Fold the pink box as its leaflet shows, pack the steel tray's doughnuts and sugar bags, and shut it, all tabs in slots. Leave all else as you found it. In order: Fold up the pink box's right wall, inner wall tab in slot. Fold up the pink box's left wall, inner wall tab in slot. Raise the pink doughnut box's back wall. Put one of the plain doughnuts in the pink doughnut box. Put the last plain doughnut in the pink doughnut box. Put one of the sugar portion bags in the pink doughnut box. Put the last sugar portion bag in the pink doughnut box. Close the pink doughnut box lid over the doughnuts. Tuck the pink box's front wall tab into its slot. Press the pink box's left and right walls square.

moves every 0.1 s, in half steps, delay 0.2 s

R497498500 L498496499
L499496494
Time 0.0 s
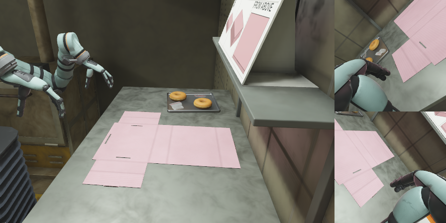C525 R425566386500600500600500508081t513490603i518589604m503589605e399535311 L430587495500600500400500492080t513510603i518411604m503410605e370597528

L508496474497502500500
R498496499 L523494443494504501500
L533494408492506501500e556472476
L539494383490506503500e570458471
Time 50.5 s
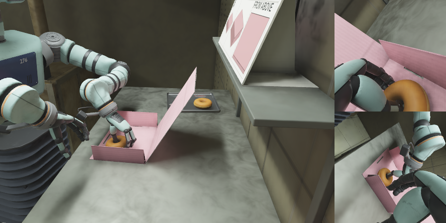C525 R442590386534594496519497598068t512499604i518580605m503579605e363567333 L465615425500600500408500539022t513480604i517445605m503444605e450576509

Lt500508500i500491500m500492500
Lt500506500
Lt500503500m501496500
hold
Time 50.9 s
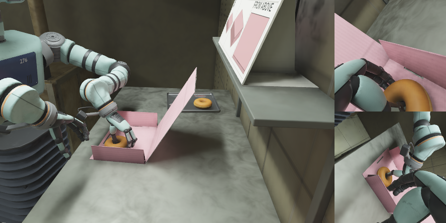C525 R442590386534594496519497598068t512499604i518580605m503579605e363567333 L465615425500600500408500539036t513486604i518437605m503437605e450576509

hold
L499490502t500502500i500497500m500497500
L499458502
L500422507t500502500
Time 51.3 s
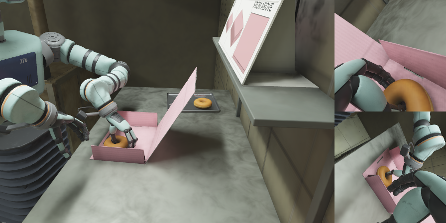C525 R442590386534594496519497598068t512499604i518580605m503579605e363567333 L465614425500600500408500539041t513488604i518434605m504434605e450575509

L508402530500506500500
L517400556500512500500
L528430588500514500500
L538466613502514501500
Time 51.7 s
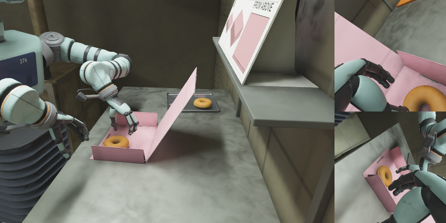C525 R442590386534594496519497598068t512499604i518580605m503579605e363567333 L467595430501600500410501543045t513489604i518432605m504432605e454565515

L543488623502516501500
L543496626500516500500
L543498626500514500500
L546498623502514501500e452504603
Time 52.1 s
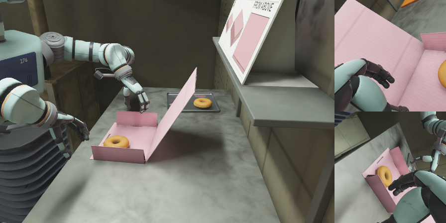C525 R442590387534594496519497598068t512499604i518580605m503579605e363567333 L477591456500600499415501553045t513489604i518432605m504432605e450564541

L556498615502516501500e454504583
L573498605500516500500
L593498587500514500500
L606498572501514498500
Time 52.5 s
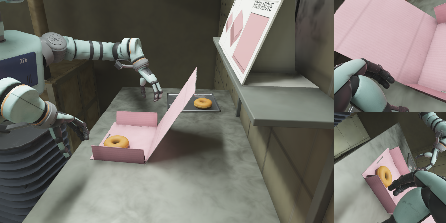C525 R442590387534594496519497598068t512499604i518580605m503579605e363567333 L490591481500600499422500563045t513489604i518432605m504432605e441564561

L611498561501516498500
L616496555501516498500
L618496551502514497500
L610498548502514497500
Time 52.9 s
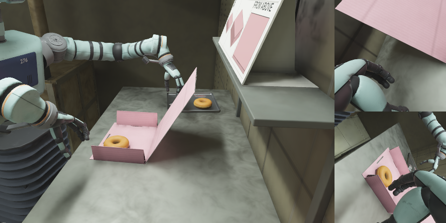C525 R442590387534594496519497598068t512499604i518580605m503579605e363567333 L515591495499600499430500571045t513490604i518432605m504432605e444565556

L582502536501510498500
L555506519502506497500
L544506514502506497500
L536504511504506498500
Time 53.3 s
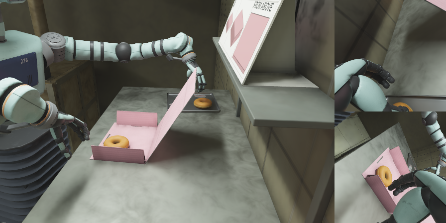C525 R442590387534594496519497598068t512499604i518580605m503579605e363567333 L535592503499600498436501577045t513490604i518432605m504432605e452560539

hold
L496496495e503478468
Le502494487
L493496500
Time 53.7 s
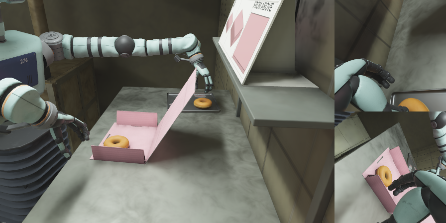C525 R442590386534594496519497598068t512499604i518580605m503579605e363567333 L540594505500600499438500578045t513490604i518432605m504432605e455551524

hold
hold
hold
R497496500 Le501508506
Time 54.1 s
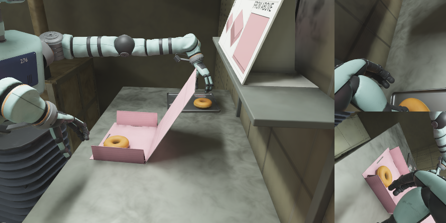C525 R442590387534594496519497598068t512499604i518580605m503579605e363567333 L540594505500600500438500578045t513490604i518432605m504432605e455550523

L492494501e499520519
R497494500e508506499 L492494501e500530527
R499494502e510508497 Le503534527
Re512512494 Le505536523
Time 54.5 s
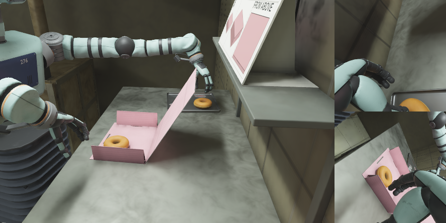C525 R442590387534594496519497598068t512499604i518580605m503579605e363567333 L540593505500600500438500578045t513490604i518432605m504432605e455554527

Re513514492 Le508536523
R497494500e515516493 Le509538521
Re516520492 L494492501e513538516
Re516520492 Le514536512
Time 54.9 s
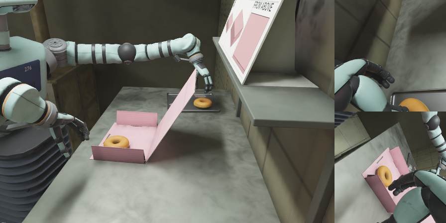C525 R442590387534594496519497598068t512499604i518580605m503579605e365570331 L540594505500600501438500578045t513490604i518432605m504432605e456563534

Re517520493 Le515534510
Re517522493 Le514532508
Re518522495 L496496499e515530503
R497498500e518520495 Le514526500
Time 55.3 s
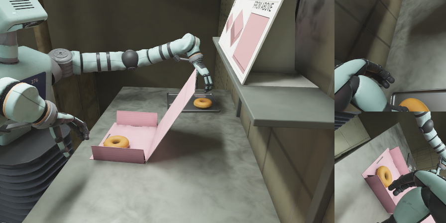C525 R442590387534594496520497598068t512499604i518580605m503579605e368574329 L540593505500600500438500578045t513490604i518432605m504432605e459571538

Re515520496 L496498502e513524499
R497498500e514518498 Le512520496
R500498500e513514499 L497498500e511514495
R498500499e510512500 Le507508493
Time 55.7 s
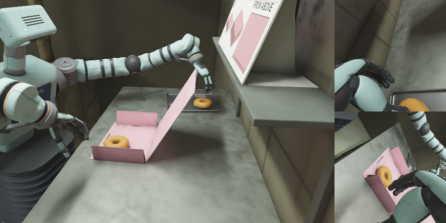C525 R442590387534594496520497598068t512499604i518580605m503579605e370577328 L540593505500600500438500578045t513490604i518432605m504432605e461577540

hold
R497498500
hold
hold
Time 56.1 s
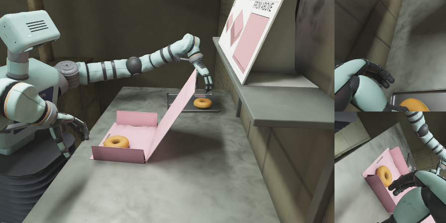C525 R442590387534594496519497598068t512499604i518580605m503579605e371578328 L540593505500600500438500578045t513490604i518432605m504432605e462578540

hold
L510534502500496500500
L524566507500494500500
L529578508500494500500
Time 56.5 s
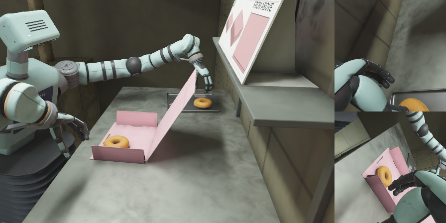C525 R442590387534594496519497598068t512499604i518580605m503579605e371578328 L541596505500600500437500578045t513490604i518432605m504432605e462579539

L529574508500492500500
L521560505
L512540504501496498500
L503518502
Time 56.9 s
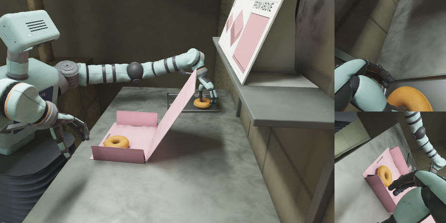C525 R442590387534594496519497598068t512499604i518580605m503579605e371578328 L548612506499600500434500575045t513489604i518432605m504432605e464584534

L497504500
hold
Lt500497500i500503500m500502500
Lt500494500i500505500m500504500
Li500505500
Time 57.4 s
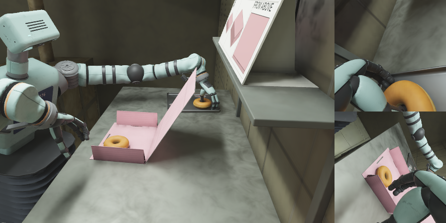C525 R442590387534594496519497598068t512499604i518580605m503579605e371578328 L549615507500600500433500574044t513489604i518432605m504432605e464585534

Lt500495500i500505500m500504500
Lt500496500i500505500m500504500
Lt500496500i500505500m500504500
Lt500496500i500505500m500504500
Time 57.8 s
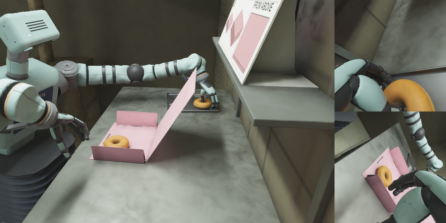C525 R442590387534594496519497598068t512499604i518580605m503579605e371578328 L549615506500600500433500574032t513483604i518439605m504437605e464585534

Lt500496500i500505500m500504500
L496492499t500501500i501500500m500504501
L497468500i500499500m500504501
L496440502m500504500
L493420500m500506500
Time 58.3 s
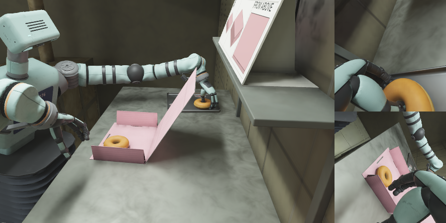C525 R442590387534594496519497598068t512499604i518580605m503579605e371578328 L549614506500600500433500574027t513482605i518442606m504443605e464583533

L493416500t500497500i500501500m500501500
L494444498t500492499i500504499m500501499
L494480498500500500500t500488498i500507499m500502499
Lt500488497i500507498m500504498
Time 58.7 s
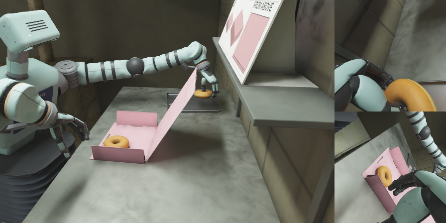C525 R442590387534594496519497598068t512499604i518580605m503579605e371578328 L549598507500600500433500574027t513483605i518442605m504445606e465573528

Lt500491498i500505499
Lt500493499
Lm500504499
L492496501
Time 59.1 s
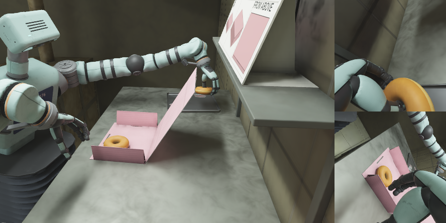C525 R442590387534594496519497598068t512499604i518580605m503579605e371578328 L549598506500600500433500574023t513480604i518443605m503445605e465572528

L489496502
hold
hold
hold
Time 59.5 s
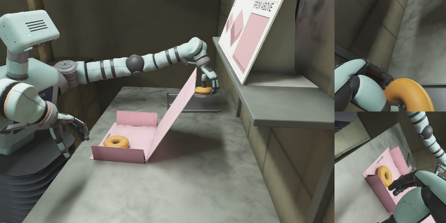C525 R442590387534594496519497598068t512499604i518580605m503579605e371578328 L549597507500600500433500574023t513480605i518444605m503446605e465574530

hold
L463478496500494500500
L431462490500490500500
L403468478498488499500t501492498i499505499e464534597
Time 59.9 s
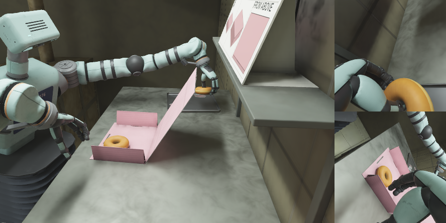C525 R442590386534594496519497598068t512499604i518580605m503579605e371578328 L546596506500600500431500573022t513480605i518444605m503446605e464576534

L388480460497486500500t501491498m500504499e458518588
L383492451498484503500t501490498i500506499
L383498447498484503500i500506498m500504498
L384500445499486504500t500489497i500507498m500505498
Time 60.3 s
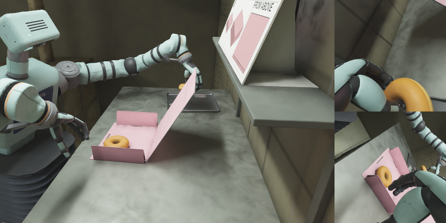C525 R442590387534594496519497598068t512499604i518580605m503579605e371578328 L524591499502600500424501565021t513479604i517444605m503446605e455581555

L383498447499486504500
L384496445498486503500
L388496441498484503500
L400496427498484503500
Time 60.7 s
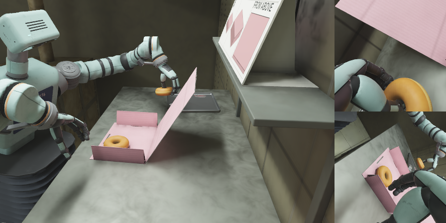C525 R442590387534594496519497598068t512499604i518580605m503579605e371578328 L498592488501600500417501555020t513479604i518445605m503447605e449576563

L412496413499486502500
L424496400500486503500
L434500395500486503500
L441518400499488502500e548486394
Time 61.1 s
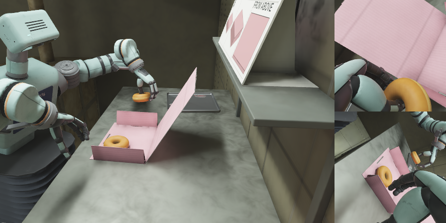C525 R442590387534594496519497598068t512499604i518580605m503579605e371578328 L479592469500600500411500545019t513478604i518445605m503447605e456570551

L447542412497490500500e538508404
L466576444e525540437
L485598477e514568476
L495582497e506566495
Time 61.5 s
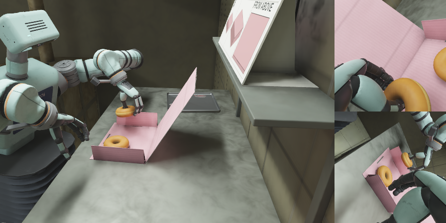C525 R442590386534594496519497598068t512499604i518580605m503579605e371578328 L468602451500600500408500538019t513478604i518445605m503447605e464570532

L496548502e502544501
L498518503t500492499i500505499m501504499e499522502
Lt499494499
hold
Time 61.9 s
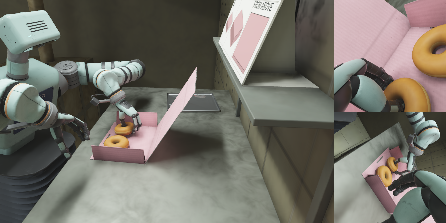C525 R442590387534594496519497598068t512499604i518580605m503579605e371578328 L468615450500600500408500538019t513478604i518445605m503447605e465579531

Lm500503499
Li499504499
hold
L499498502
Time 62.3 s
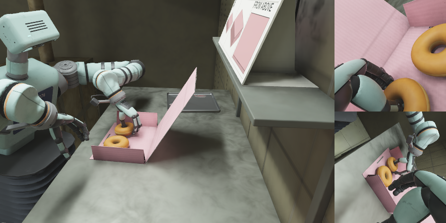C525 R442590387534594496519497598068t512499604i518580605m503579605e371578328 L468615450500600500408500538019t513478604i518445605m504447605e465579532

L502498504
hold
L500498503
hold
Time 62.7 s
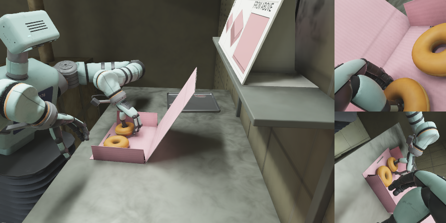C525 R442590387534594496519497598068t512499604i518580605m503579605e371578328 L468615450500600500408500539019t513478604i517445605m504447605e465580532

hold
Lt500495499i500504499
Lt500498500i500501500m500501500
Lt500501500i500499500m500499500
Lt500501500i500499500
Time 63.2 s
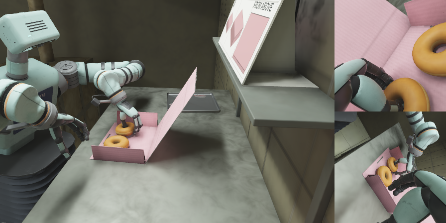C525 R442590387534594496519497598068t512499604i518580605m503579605e371578328 L468615450500600500408500538020t513479604i517445605m504447605e465580532

Lt500502500i500498500m500498500
Lt500502500i500498500m500497500
Lt500505500i500495500m500494500
Lt500508500i500492500m500489500
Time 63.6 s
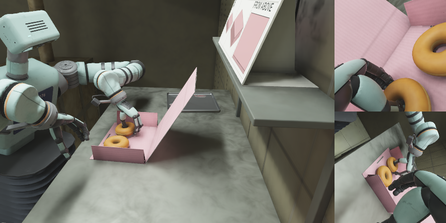C525 R442590387534594496519497598068t512499604i518580605m503579605e371578328 L469615450500600500408500539024t513481604i517443605m503445605e465580532

Lt500506500m500491500
Lt500503500
hold
hold
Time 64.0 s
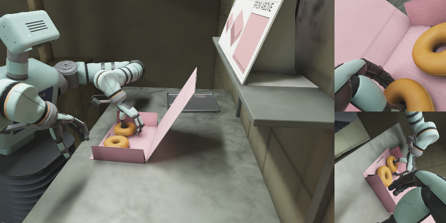C525 R442590387534594496519497598068t512499604i518580605m503579605e371578328 L469615450500600500408500539040t513487604i517435605m503434605e465580532

L499494502t500501500i500498500m500499500
L499464502t500506500i500493500m500493500
L499428504500498500500t500509500i500490500m500490500
L508404520500482500500m500492500
L518400540500466500500
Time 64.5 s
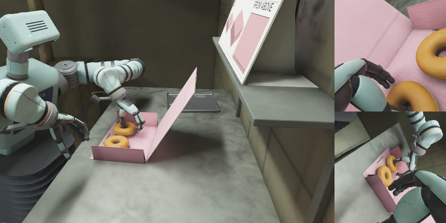C525 R442590387534594496519497598068t512499604i518580605m503579605e371578328 L469608451500600500407500538051t512492605i517428606m503428605e464574532

L534426570500454500500
L550460596501450498500e470466560
L559484608503450500500e469486564
L562494610502448501500e470496560
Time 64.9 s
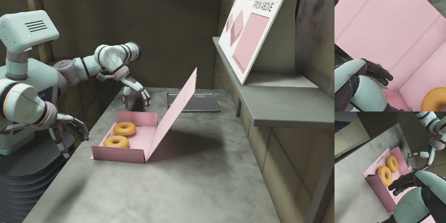C525 R442590386534594496519497598068t512499604i518580605m503579605e371578328 L476592464500600499400500507059t512496604i517425605m503424605e459559541

L568498604500448500500
L573498598501448498500
L578500594503448500500
L584500593503448500500
